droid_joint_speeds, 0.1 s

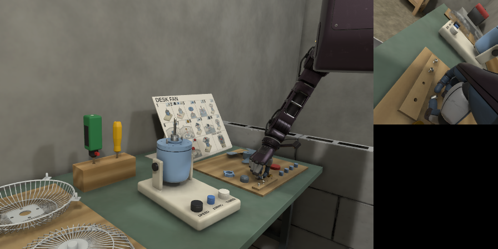R joints 39 70 -106 90 -14 17 45, 269 -295 11, 3 -1 -100, 32 95 0, 6, tips 15 26 91, 15 53 92, 6 36 63, -8 34 55, -18 33 50. Torso joints 782. Base. Camera 75 569 363, 50 -85 -20, -86 -51 4

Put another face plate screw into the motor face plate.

[-0.01, -0.01, 0.01, -0.01, 0.01, 0.00, -0.01, 0.93, 0.000, 0.000, 0.000, 0.000, 0.000, 0.000, 0.000, 0.000, 0.000, 0.000, 0.000, 0.000, 0.000, 0.000, 0.000, 0.000, 0.000, 0.000, 0.00]
